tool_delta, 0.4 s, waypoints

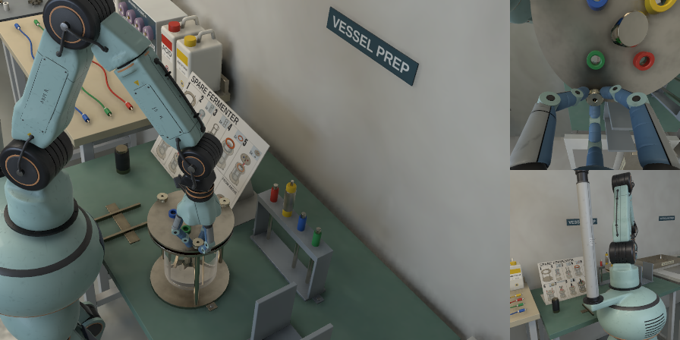R -45 1022 939, 0 100 -1, 100 0 9, 19, tips 0 -18 146, 15 9 146, -15 9 146. Base. Camera 2036, 5 65 76, 100 -8 0

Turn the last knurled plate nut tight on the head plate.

R500500500500500608485t500509495i487493493m513492493 B500500500
